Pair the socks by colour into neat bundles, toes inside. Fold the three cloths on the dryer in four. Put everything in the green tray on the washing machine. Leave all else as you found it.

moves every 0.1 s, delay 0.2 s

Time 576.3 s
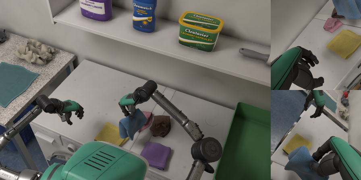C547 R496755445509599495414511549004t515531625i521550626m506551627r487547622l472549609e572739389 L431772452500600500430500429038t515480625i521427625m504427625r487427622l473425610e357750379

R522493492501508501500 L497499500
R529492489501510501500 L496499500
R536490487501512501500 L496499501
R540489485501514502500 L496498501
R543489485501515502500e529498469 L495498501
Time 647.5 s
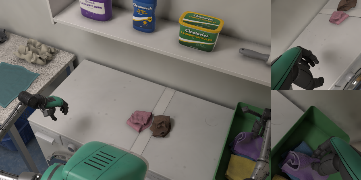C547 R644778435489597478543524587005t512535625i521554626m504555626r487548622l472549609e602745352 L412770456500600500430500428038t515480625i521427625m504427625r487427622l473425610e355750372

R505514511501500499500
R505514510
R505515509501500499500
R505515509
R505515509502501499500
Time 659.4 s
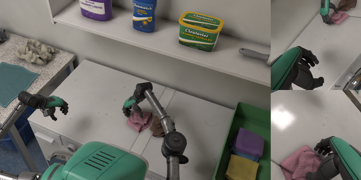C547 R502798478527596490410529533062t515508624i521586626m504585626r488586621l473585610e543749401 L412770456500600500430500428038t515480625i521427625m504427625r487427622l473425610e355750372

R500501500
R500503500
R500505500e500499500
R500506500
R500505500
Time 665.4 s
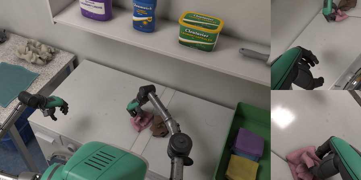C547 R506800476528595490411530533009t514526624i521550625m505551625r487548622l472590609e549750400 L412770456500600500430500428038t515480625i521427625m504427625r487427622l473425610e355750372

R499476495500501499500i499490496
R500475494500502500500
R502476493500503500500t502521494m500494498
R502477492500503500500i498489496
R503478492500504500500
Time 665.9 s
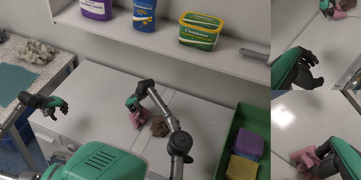C547 R505789475528595489411530535009t514526625i522550626m504551625r487548622l472590609e548745400 L412770456500600500430500428038t515480625i521427625m504427625r487427622l473425610e355749372

R503479492499504500500t503522494e508487495
R504481491499504500500t503522494i499489496m501493497
R506483490500504500500
R508484490500505500500
R511484489500505500500i499490496
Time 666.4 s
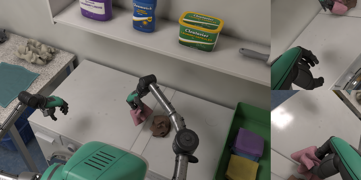C547 R507778471528595487414531540009t513526625i521549625m504550626r487548622l472590609e553740398 L412769456500600500430500428038t515480625i521427625m504427625r487427622l473425610e355749372

R512485488500505501500l501499500
R514485487500506501500i499490496
R516486486500506501500
R517487486501506501500l500499500
R517490486501506501500t504524494
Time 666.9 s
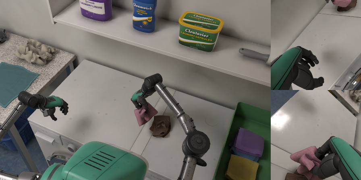C547 R513770464525596485418529549008t513525625i521548625m504550626r487549622l473589609e564736393 L412770456500600500430500428038t515480625i521427625m504427625r487427622l473425610e355749372

R515491488500506501500l500498500
R512494490500505501500m500493497e514494490
R509496493t504524493i498489496e511496491
R505498496500501500500l500499500
hold
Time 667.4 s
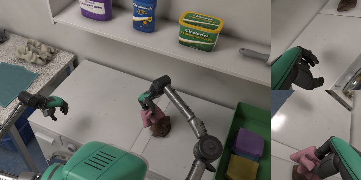C547 R520767459522596484422527557008t513526625i521549625m504550626r487549622l473587609e573735387 L412770456500600500430500428038t515480625i521427625m504427625r487427622l473425610e355749372

Rl500499500
Rl500499500
Rl500499500
Rl500499500
Rl500499500
Rl500499500
Rl500499500
Rl500499500
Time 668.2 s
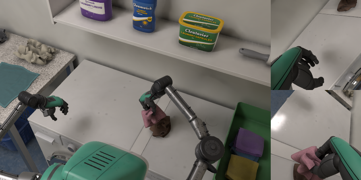C547 R521766458522596484422528557008t512526625i519549625m504550626r487549622l473581609e574735387 L412770456500600500430500428038t515480625i521427625m504427625r487427622l473425610e355749372

Rl500499500
hold
Rl500499500
hold
Rl500499500
hold
Rl500499500
hold
Rl500499500
hold
Rl500499500
R500499500500501500500l500499500
Rl500499500
Rl500499500
Rl500499500
Rl500499500
Rl500499500
Rl500499500
Rl500499500
Rl500499500
Rl500499500
Rl500499500
Rl500499500
Rl500499500
Rl500499500
Rl500499500
Rl500499500
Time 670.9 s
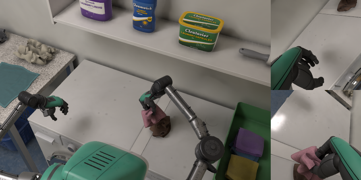C547 R521766458522596484423528557008t512526625i519550625m504550626r487549622l472576609e574735387 L412770456500600500430500428038t515480625i521427625m504427625r487427622l473425610e355749372

Rl500499500
Rl500498500
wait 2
Rl501499500
Rl501499500
hold
Rl500499500
hold
Rm501492496
Rl500499500
hold
R503498498500501500500
R507496495500502500500l500499500
R513492492501504501500
R518490490501506501500
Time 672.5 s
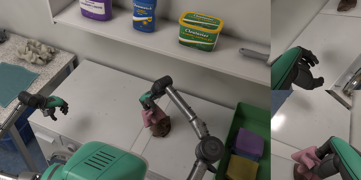C547 R521766458522596484423528558008t512526625i519550625m504550626r487549622l472572609e574735387 L412770456500600500430500428038t515480625i521427625m504427625r487427622l473425610e355749372

R522488487501508501500l500499500
R524487486501509501500
R525487485501509502500
R525487484501509502500l500499500
R526488484501510501500e518496479
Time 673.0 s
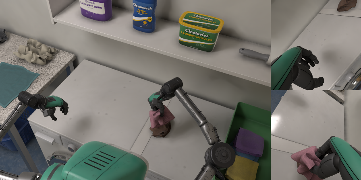C547 R532760452518597483431524568008t512526625i519550625m504550626r487549622l472571609e584734378 L412770456500600500430500428038t515480625i521427625m504427625r487427622l473425610e355749372

R526488484501510501500e516496478
R526490484500510501500l500499500e516499478
R526491484500509501500e514499479
R526492485501509500500
R526493484501510500500l500499500
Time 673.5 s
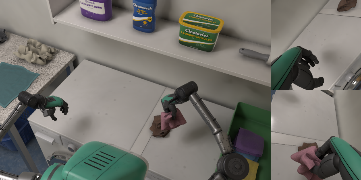C547 R544755444513598482442522578008t512526625i519550625m504550626r487549622l472569609e591733369 L412769456500600500430500428038t515480625i521427625m504427625r487427622l473425610e355750372

R526493484501510500500
R526495483500510501500
R526496484500510501500l500499500
R527497484501510500500
R527496483501510500500
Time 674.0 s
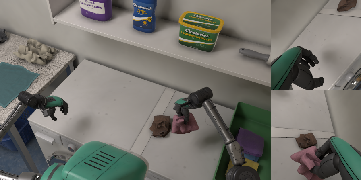C547 R558752436508598482457520588008t511526625i519549625m504550626r487549622l472568609e599735356 L412770456500600500430500428038t515480625i521427625m504427625r487427622l473425610e355750372

R527496483501510500500l501499500
R527496483500510500500
R527497483500510500500
R527498483500510500500
R527498483501510500500e505504477
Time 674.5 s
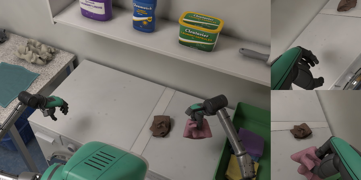C547 R572751427505598482473519594008t511526625i519549625m504550626r487549622l473568609e603738345 L412770456500600500430500428038t515480625i521427625m504427625r487427622l473425610e355750372

R527498483501511500500e504503477
R526498482500511500500
R526498482500510500500
R527498483500510500500
R527499483500510500500
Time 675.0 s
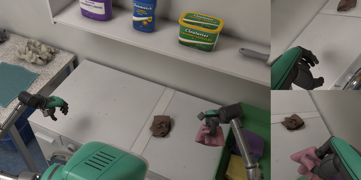C547 R585750419501598483490517598008t511526625i519549625m504550626r487549622l473568609e605741334 L412770456500600500430500428038t515480625i521427625m504427625r487427622l473425610e355750372

R527499482500511500500
R527500482500511500500
R528500481500511499500
R529502480499511500500
R530503479499512500500
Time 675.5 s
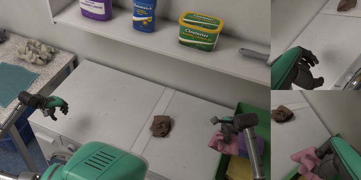C547 R597750411498599483507517598008t511526625i519549625m504550626r487549622l473568609e606744327 L412769456500600500430500428038t515480625i521427625m504427625r487427622l473425610e355750372

R531505479499512500500
R531505480500512499500
R528506481500511500500
R525507481499511500500
R521509483499510500500
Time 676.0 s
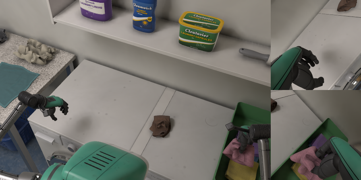C547 R613752401495598483527517595008t510526625i519549625m504550626r487549622l473568609e606748318 L412770456500600500430500428038t515480625i521427625m504427625r487427622l473425610e355750372

R517510486499508500500
R511513489499506500500
R507516490498505500500
R504524491497504501500
R503530492496503502500
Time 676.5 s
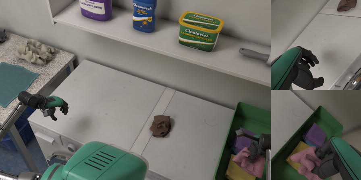C547 R621757394492598483540519590008t510526625i519549625m504550626r487549622l473568609e605751311 L412769456500600500430500428038t515480625i521427625m504427625r487427622l473425610e355750372

R502534494496502502500
R501534496496502501500e498507491
R500533498496501501500e499507493
R500531500497501502500e499505495
R503529505497500502500e500500499
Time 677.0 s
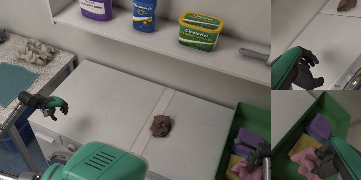C547 R622773390489597477543526586008t510526625i519549625m504550626r487549622l473567609e603754305 L412770456500600500430500428038t515480625i521427625m504427625r487427622l473425610e355750372

R506527510497500501500e502498505
R507525515e504497510
R508524517e504498510
R508522516e503498510
R507519514e502498509
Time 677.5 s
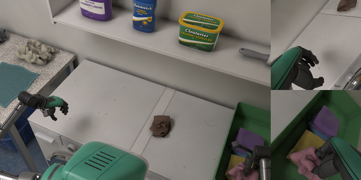C547 R624787394486595472542531585008t510526625i519549625m504550626r487549622l473567609e603754306 L412770456500600500430500428038t515480625i521427625m504427625r487427622l473425610e355750372

R505514511501500499500e502499506
R504510507502500499500e501500503
R502506503
hold
hold
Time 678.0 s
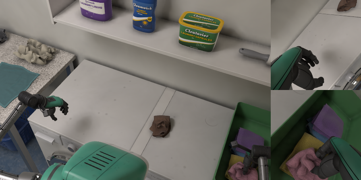C547 R627795400487596473542529586008t510526625i519549625m504550626r487549622l473567609e604754310 L412770456500600500430500428038t515480625i521427625m504427625r487427622l473425610e355750372

R500500500
hold
hold
hold
R500500501
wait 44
R500500500501500499500m501493497r500499500
R501500501503500499500t506515496i502499499m500502499r499507501l500503500
R502500502505501498500t505500499i502515502m500515500r499521502l500509500
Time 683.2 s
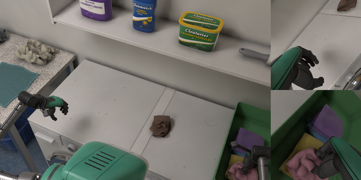C547 R627795400487596474542529586008t510526625i519549625m504550626r487549622l473567609e604754310 L412769456500600500430500428038t515480625i521427625m504427625r487427622l473425610e355750372

R502499503506501497500t505490500i502524501m500524500r500528500l500507500
R503497505507500496500t503487500i500521500m501519499r501521498l500506500
R504496508508500496500t502488500i500517498m500514498l500506500
R505495509508500496500t501492500i500507499m500506499
R505495510507500496500t501495500
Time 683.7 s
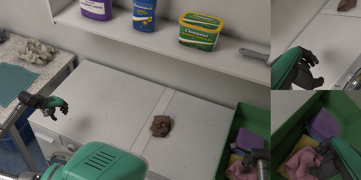C547 R628795402491598482544520588037t515519625i521571627m504572626r487575623l472576609e604754308 L412769456500600500430500428038t515480625i521427625m504427625r487427622l473425610e355750372

R506494512507500497500t500498499
R506494513507500497500t500501499
R507494513506500497500t500502500
R507494512505500497500t500504500
R505492509505500498500t499504501
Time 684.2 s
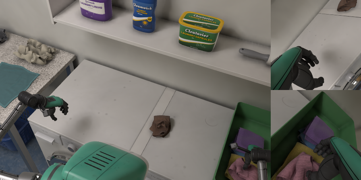C547 R631792408497600494544507589052t516511624i521578625m504578625r487578622l472581609e604754307 L412769456500600500430500428038t515480625i521427625m504427625r487427622l473425610e355750372

R502490505504500498500
R500487501503500498500
R499484500502500499500t500501500
R498483499
R498484499501500500500
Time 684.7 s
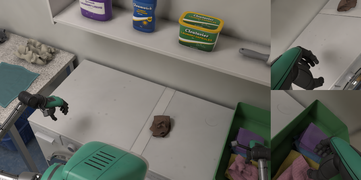C547 R633787412501600502544498590047t515516625i521578625m504578625r487578622l472581609e604754308 L412769456500600500430500428038t515480625i521427625m504427625r487427622l473425610e355750372

R497486498501500499500
R497488496501499499500
R495488494
R494489491501499500500
R492489489501498500500e498505492
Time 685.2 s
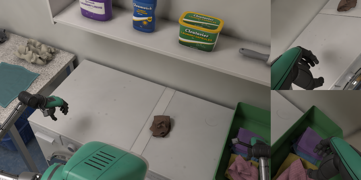C547 R632780412502600504544496590047t515516625i521578625m504578625r487578622l472581609e604754307 L412770456500600500430500428038t515480625i521427625m504427625r487427622l473425610e355750372

R492490489500497500500e498506492
R492490489500497500500e498505493
R491489490500497500500e498502493
R491489490500497500500e498502493
R492490491500497500500e498502495
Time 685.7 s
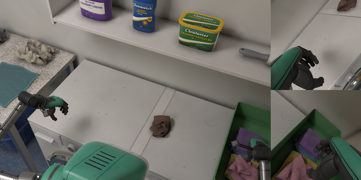C547 R629775407502600505541495591047t515516625i521578625m504578625r487578622l472581609e602756304 L412769456500600500430500428038t515480625i521427625m504427625r487427622l473425610e355750372

R492489494500496500500e499501497
R492489495500496500500e500501498
R491488496500495500500e500500500
R490489496500494501500e500501501
R491489498500494501500
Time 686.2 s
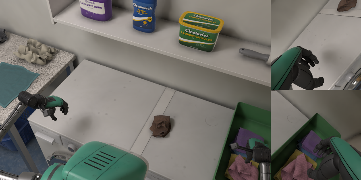C547 R624770403502600505535494593047t515516625i521578625m504578625r487578622l472581609e601757301 L412769456500600500430500428038t515480625i521427625m504427625r487427622l473425610e355750372

R492491499500495500500
R494492499500496500500
R495494499500497500500
R498497499500498500500
R499499500
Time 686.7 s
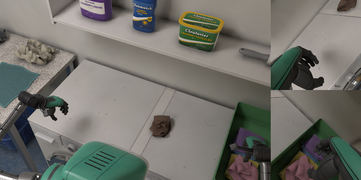C547 R620765402501600506526494596047t515516625i521578625m504578625r487578622l472581609e602757302 L412770456500600500430500428038t515480625i521427625m504427625r487427622l473425610e355750372

hold
hold
R495499503499498500500t500494500i500505500m500505500r500506500l501504500
R489498507499496500500t500492500i500508500m500507500r500508500l501507500
R481497513499493500500
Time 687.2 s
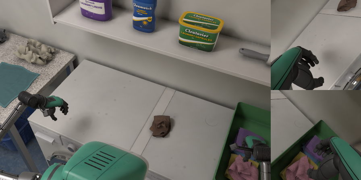C547 R619764402501600505524495597049t515515625i521579626m504579625r487580622l472582609e602756302 L412769456500600500430500428038t515480625i521427625m504427625r487427622l473425610e355750372

R475497517499490501500i500503500m500503500l500503500
R469496521498487500500
R465496524498486500500
R464497525498485500500
R465498525497484501500
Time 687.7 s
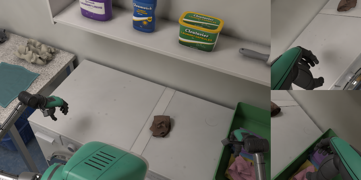C547 R606763411501600502506498600062t515508625i521585626m504585625r487586622l473588609e604752310 L412769456500600500430500428038t515480625i521427625m504427625r487427622l473425610e355750372

R465499524497484500500
R465500524497484500500
R466501524498484500500
R467502524497484500500e499488530
R467504524497483499500e497487531
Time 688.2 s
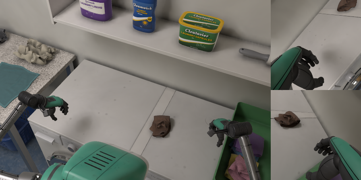C547 R588762423500600497478503598062t515508625i521585626m504585625r487586622l473588609e606747325 L412770456500600500430500428038t515480625i521427625m504427625r487427622l473425610e355750372

R467505524497483498500e496488532
R468506523497483499500e494491533
R468506524498483499500e492491534
R468506524498483498500
R468507524497484498500
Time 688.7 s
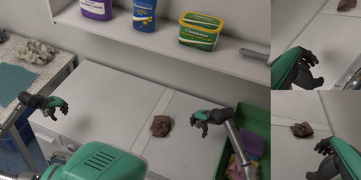C547 R573765433504600492453509588062t515508625i521585626m504585625r487586622l473588609e605742338 L412770456500600500430500428038t515480625i521427625m504427625r487427622l473425610e355749372

R467507523497484498500
R467508524498484498500
R467510524498484497500
R468512524497484497500e479496538
R468514524497485496500e476496538
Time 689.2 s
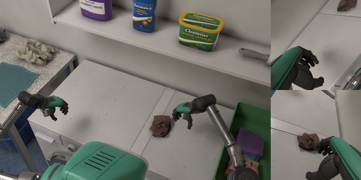C547 R557769445510599489431514571062t515508625i521585626m504585625r487586622l473588609e599739357 L412769456500600500430500428038t515480625i521427625m504427625r487427622l473425610e355750372

R468515525498485496500e474498536
R467518525498485496500e471501536
R468518524498485496500
R471518522499487496500
R475517519499489497500
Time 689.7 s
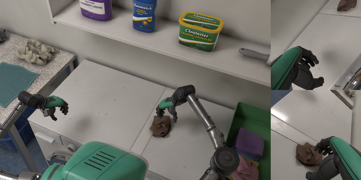C547 R541776458520597488416523548062t515508625i521585626m504585625r487586622l473588609e587738377 L412769456500600500430500428038t515480625i521427625m504427625r487427622l473425610e355749372

R481513515499491498500
R486509510500494498500
R493504505500497499500
hold
hold
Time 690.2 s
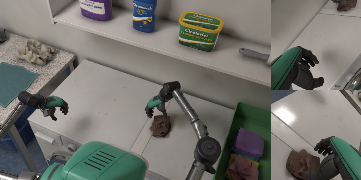C547 R531783466526596490410528534062t515508625i521585626m504585625r487586622l473588609e572740389 L412770456500600500430500428038t515480625i521427625m504427625r487427622l473425610e355749372

hold
hold
R500502501501499499500
R500506502
R499511503500498499500
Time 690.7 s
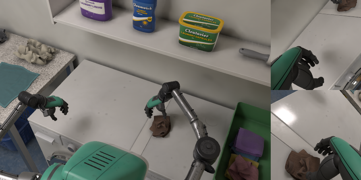C547 R531783466526596490410528533062t515508625i521585626m504585625r487586622l473588609e572741389 L412770456500600500430500428038t515480625i521427625m504427625r487427622l473425610e355749372

R499515504500498499500
R499518505500497499500
R500519504
R500519502e499505502
R501517501
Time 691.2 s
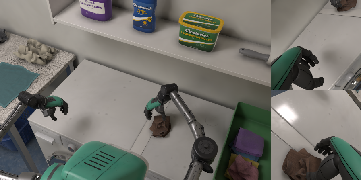C547 R531790468528596491409529530062t515508625i521585626m504585625r487586622l473588609e571743391 L412770456500600500430500428038t515480625i521427625m504427625r487427622l473425610e355749372

R501513500
R500509500
hold
R500501500
hold
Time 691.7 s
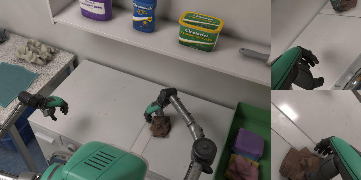C547 R531797468528596491409529530062t515508625i521585626m504585625r487586622l473588609e571746391 L412770456500600500430500428038t515480625i521427625m504427625r487427622l473425610e355749372

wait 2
R500502500
R500504500
R500506500
R500506500
R500506499
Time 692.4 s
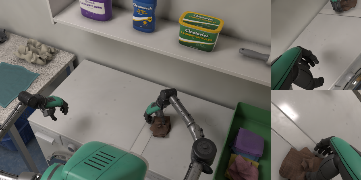C547 R531799468528596491409529530062t515508625i521585626m504585625r487586622l473588609e571747391 L412770456500600500430500428038t515480625i521427625m504427625r487427622l473425610e355749372

R500505499
R500505500
R500505500
R500504500
R501504500
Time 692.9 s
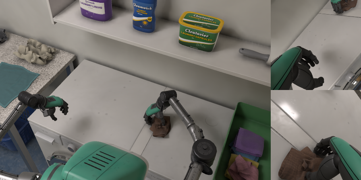C547 R531801468528596491409529530062t515508625i521585626m504585625r487586622l473588609e571748391 L412770456500600500430500428038t515480625i521427625m504427625r487427622l473425610e355749372

R501504500
R500500500
hold
R501500500
hold
